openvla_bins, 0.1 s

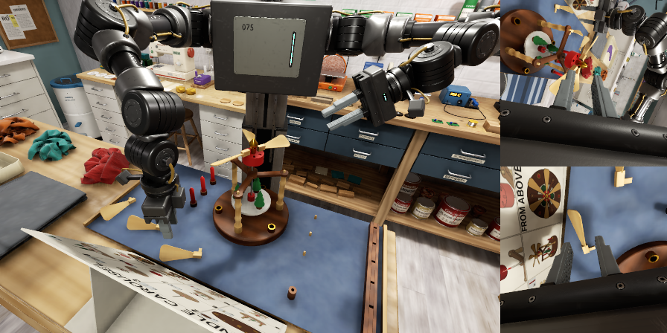R -189 143 598, -2 81 59, 1 -59 81, 33. L 175 -104 548, -87 43 25, -50 -73 -46, 24. Camera 587, 3 -81 -59

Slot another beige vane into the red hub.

128 136 133 128 128 128 76 128 128 128 128 128 128 57
